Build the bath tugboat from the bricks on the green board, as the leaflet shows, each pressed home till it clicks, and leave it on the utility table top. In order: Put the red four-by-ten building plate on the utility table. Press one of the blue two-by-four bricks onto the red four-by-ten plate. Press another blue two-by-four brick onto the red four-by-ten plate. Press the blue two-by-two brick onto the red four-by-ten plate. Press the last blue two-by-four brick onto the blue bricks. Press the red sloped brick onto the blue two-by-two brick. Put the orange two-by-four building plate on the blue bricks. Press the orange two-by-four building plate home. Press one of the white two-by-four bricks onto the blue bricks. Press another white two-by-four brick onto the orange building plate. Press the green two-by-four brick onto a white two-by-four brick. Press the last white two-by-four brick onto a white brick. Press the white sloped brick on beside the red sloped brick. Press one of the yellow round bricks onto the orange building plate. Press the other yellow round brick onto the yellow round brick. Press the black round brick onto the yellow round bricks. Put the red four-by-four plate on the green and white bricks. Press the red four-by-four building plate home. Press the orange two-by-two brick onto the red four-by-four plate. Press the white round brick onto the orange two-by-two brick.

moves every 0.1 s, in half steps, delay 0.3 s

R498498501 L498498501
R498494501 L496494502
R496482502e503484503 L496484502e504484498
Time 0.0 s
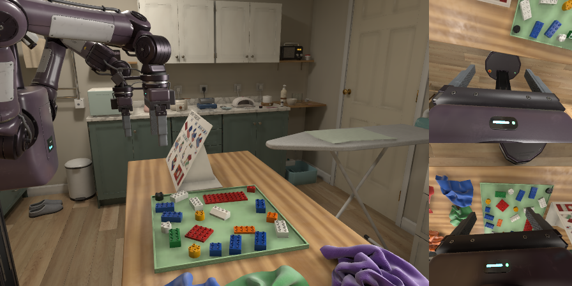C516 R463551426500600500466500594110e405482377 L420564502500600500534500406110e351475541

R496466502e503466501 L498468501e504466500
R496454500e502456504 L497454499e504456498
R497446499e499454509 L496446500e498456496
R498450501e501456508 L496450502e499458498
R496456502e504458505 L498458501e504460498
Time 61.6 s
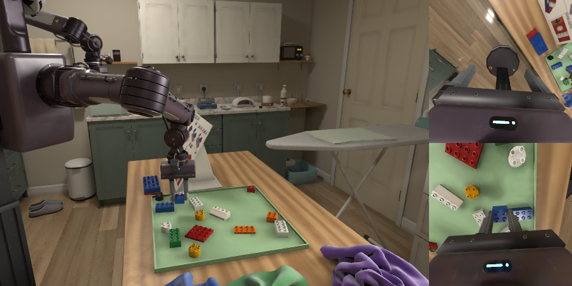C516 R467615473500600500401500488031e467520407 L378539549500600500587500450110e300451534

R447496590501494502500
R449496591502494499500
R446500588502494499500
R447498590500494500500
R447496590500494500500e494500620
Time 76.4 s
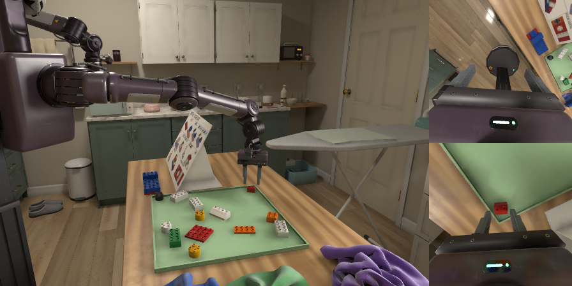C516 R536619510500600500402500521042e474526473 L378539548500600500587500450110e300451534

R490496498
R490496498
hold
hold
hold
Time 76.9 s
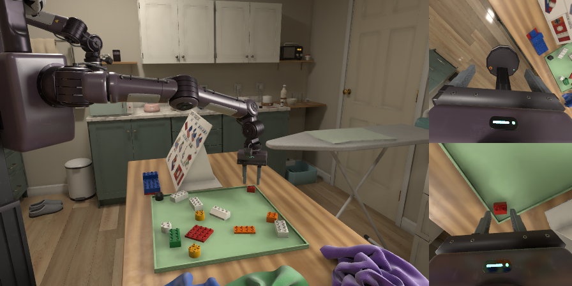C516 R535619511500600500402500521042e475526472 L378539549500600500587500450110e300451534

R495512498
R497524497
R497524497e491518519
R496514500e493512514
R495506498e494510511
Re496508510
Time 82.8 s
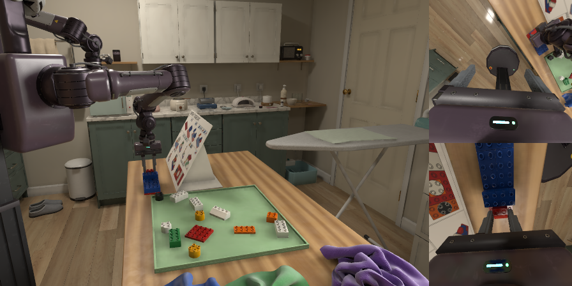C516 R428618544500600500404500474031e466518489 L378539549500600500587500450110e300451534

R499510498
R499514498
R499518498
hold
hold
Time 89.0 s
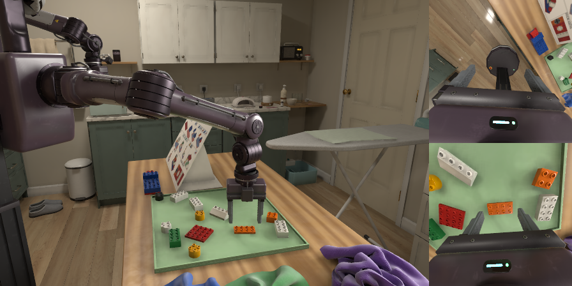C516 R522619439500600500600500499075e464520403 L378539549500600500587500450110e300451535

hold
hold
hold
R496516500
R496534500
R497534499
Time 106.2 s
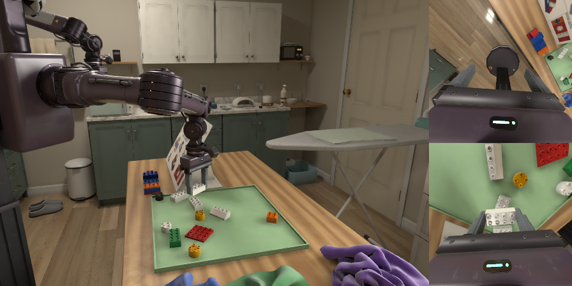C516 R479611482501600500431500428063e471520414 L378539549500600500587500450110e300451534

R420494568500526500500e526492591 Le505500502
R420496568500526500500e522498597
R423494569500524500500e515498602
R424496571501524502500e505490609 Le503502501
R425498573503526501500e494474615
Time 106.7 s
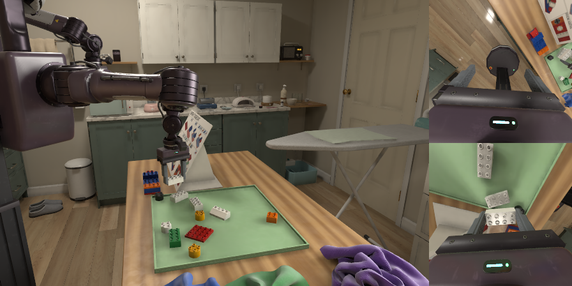C516 R458610500500600500416500446063e478519437 L378539549500600500587500450110e300450534

R431500568502524499500e486482610
R438502563500522500500e482494597
R452510546501518502500
R469518530500512500500
R486526513500506500500
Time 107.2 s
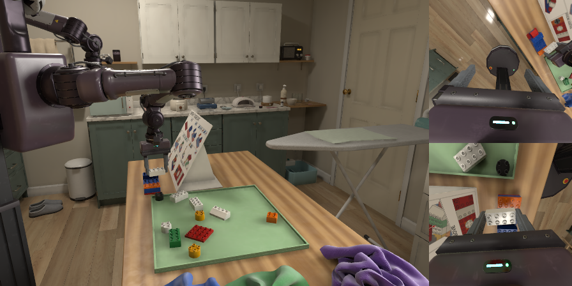C516 R438610520500600500406500466063e477515466 L378539549500600500587500450110e300451534

R494530502
R499528498
R500520500502500499500
R499510498
hold
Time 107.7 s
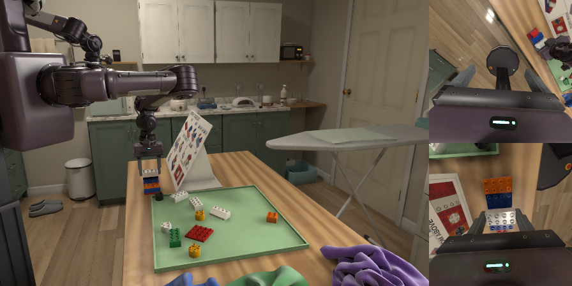C516 R432616526500600499403500474063e475519473 L378539549500600500587500450110e300450534

hold
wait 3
R499498498
R501498497
hold
hold
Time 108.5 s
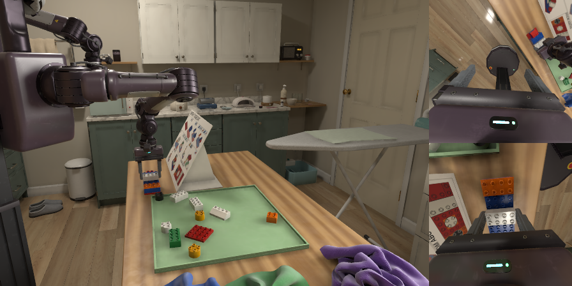C516 R433619526500600500403500474063e475520473 L378539549500600500587500450110e300450534

hold
R497500503
R496502506
R495504504
R497506499
R499510498
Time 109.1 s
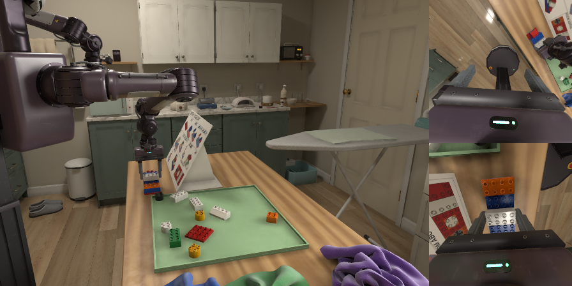C516 R433619526500600500403500474063e474520474 L378539549500600500587500450110e300450534

R499512498
R499518498
R499524498
hold
hold
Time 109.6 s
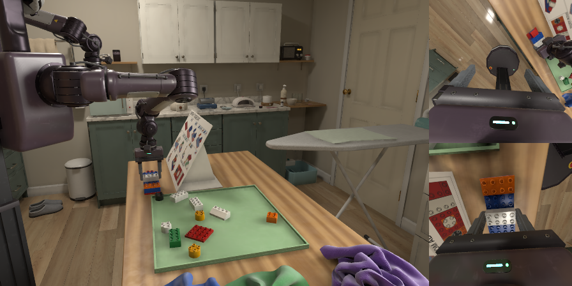C516 R433620526500600501403501474063e474521474 L378539548500600500587500450110e300450534

R499510498498500501510
R499500498
hold
hold
hold
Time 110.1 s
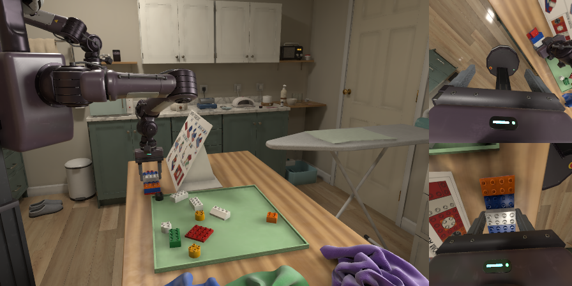C516 R433621527500600500403500474063e474521474 L378539549500600500587500450110e301450535

R497494497
R497474497
R502458495500498500500
R518458471502488499500e511474460
R538470441500476500500e519476431
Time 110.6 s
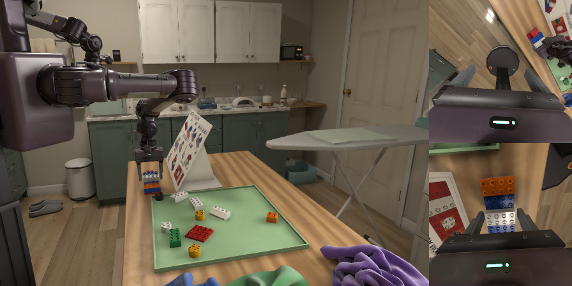C516 R433619526500600500403500474073e474520474 L378539549500600500587500450110e300450534

R554484423500468500500
R564494416500466500500
R574500419500466500500
R577504426500466500500
R576514438499466498500
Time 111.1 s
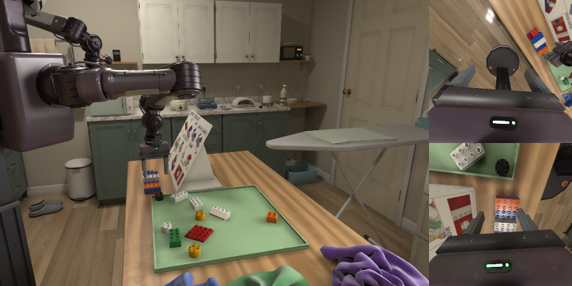C516 R444612511500600500412500453073e479516452 L378539549500600500587500450110e300451534

R570524449499468498500
R551530466499476498500
R531530480499484498500
R513518490499490498500
hold
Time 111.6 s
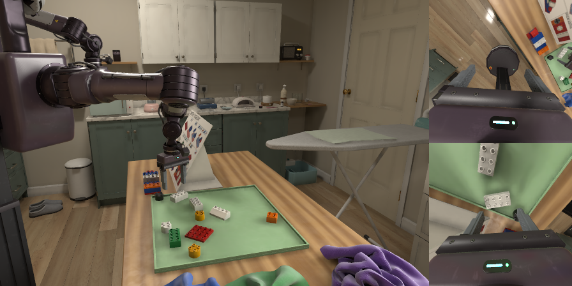C516 R464617495500600500429500430073e477519429 L378539548500600500587500450110e300451534

R498498501500500500500
hold
hold
R497512499
R497526499
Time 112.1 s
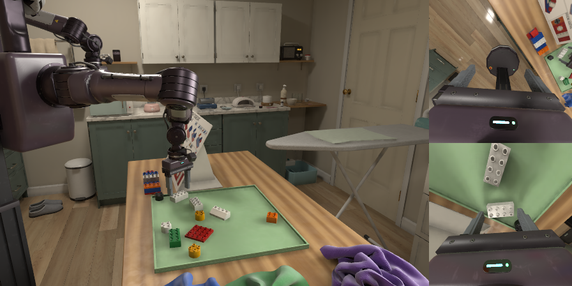C516 R466619494500600500432500427073e477519428 L378539549500600500587500450110e300451534

R496526500
R496516500
R497506499
hold
hold
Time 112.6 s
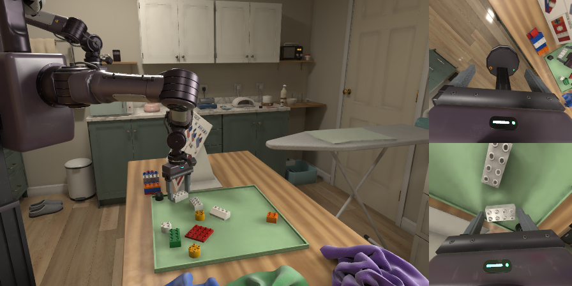C516 R466625494500600500432500427073e477521430 L378539549500600500587500450110e300451534

R497498499500500500482
hold
hold
hold
hold
hold
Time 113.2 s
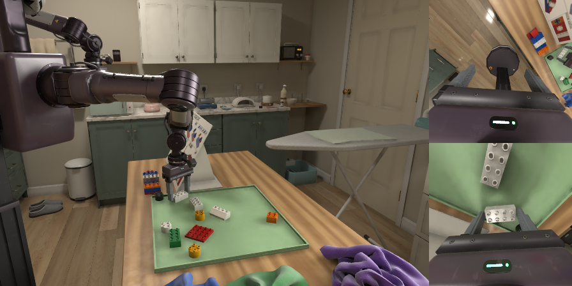C516 R466625494500600500432500427063e477521430 L378539549500600500587500450110e300451534

R497482499
R497454499
R490436507500508500500e500482494 Le506500500
R477430516500520500500
R456444534500528500500
R434470550498532501500
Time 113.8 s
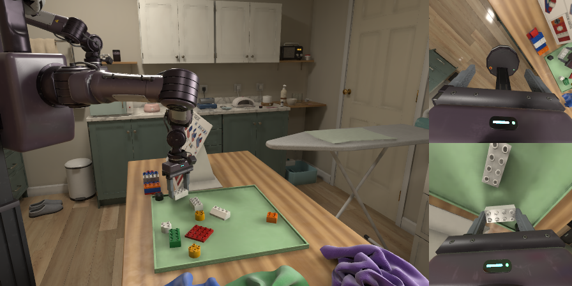C516 R465619495500600500431500427063e477519428 L378539549500600500587500450110e300450534

R422490561498534501500
R419498565500536500500
R422500561500534500500e500494602
R428500555500532500500e493494596
R442506542502526499500e488500579
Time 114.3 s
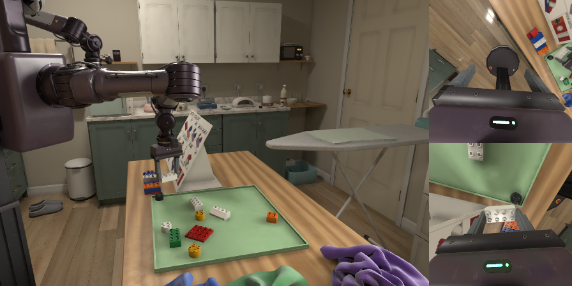C516 R450609507500600500414500450063e479516447 L378539549500600500587500450110e300450534

R458514529502520499500
R477522516501514502500
R492526506
R498522501
R499516498
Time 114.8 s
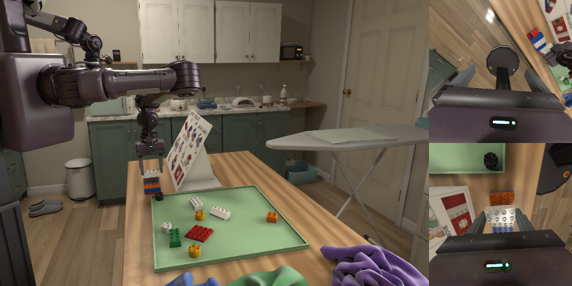C516 R435612519500600500404500473063e477517466 L378539549500600500587500450110e300451534

R499508498
R497502499
hold
hold
hold
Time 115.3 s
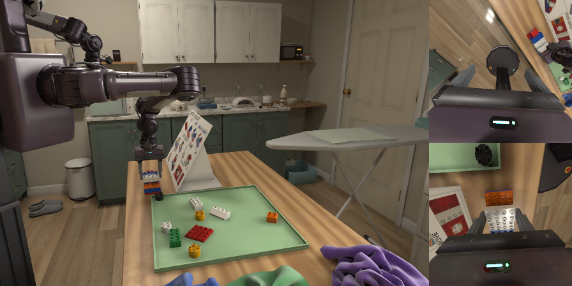C516 R435616520500600500403500474063e477519467 L378539549500600500587500450110e300451534

R499500503
R499502507
R498506505
R498510501
R497510499
R497508499
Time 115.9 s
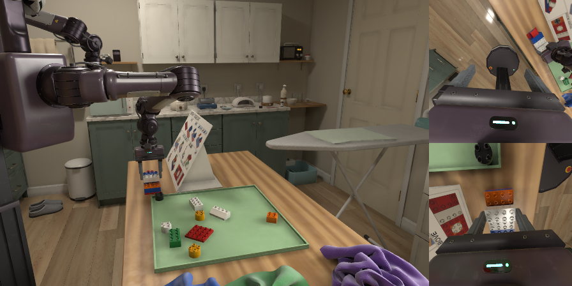C516 R435617521500600500403500474063e476519468 L378539549500600500587500450110e300451534

R497510499
R499512498
R499518498
R499524498
hold
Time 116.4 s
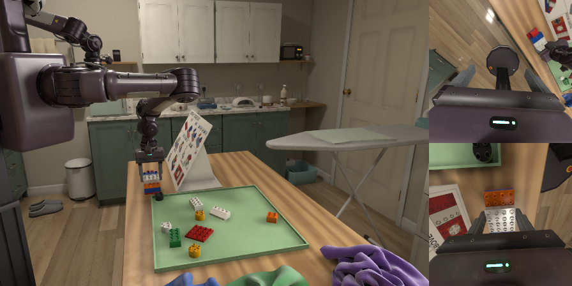C516 R434619521500600500403500474063e476520468 L378539548500600500587500450110e300450534

hold
R499510498500500500510
R499500498
hold
hold
